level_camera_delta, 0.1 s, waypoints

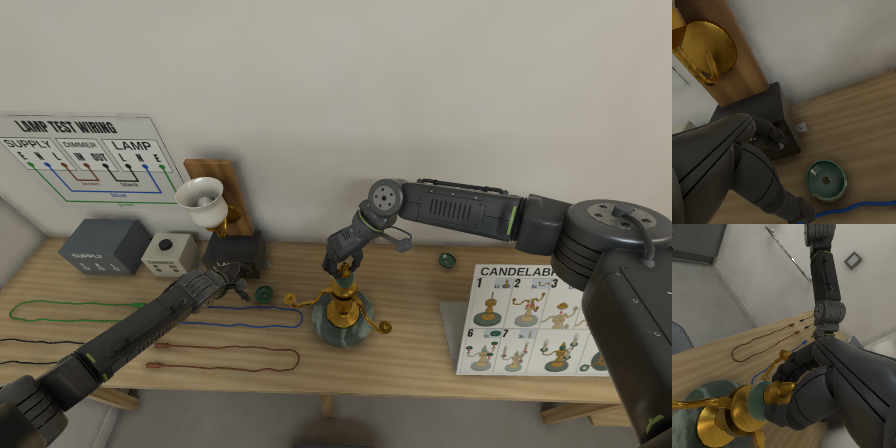R 18 538 336, 3 100 -1, -95 2 -31, 22, tips 12 20 105, 21 54 106, 6 56 106, -9 34 55, -18 33 50. L -242 702 394, 30 95 6, 22 -1 -97, 70, tips 12 2 105, 20 -80 105, 5 -80 106, -8 -34 55, -18 -32 50. Base. Head 3 49. Camera 1583, 0 75 66, 100 0 0

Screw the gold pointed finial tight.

R502501498500591500483t503525492i498490496m499487495r500500497l501501497 L500500500500500500499t500500500i500500500m500500500r500500499l500500499 B500500500 E496499
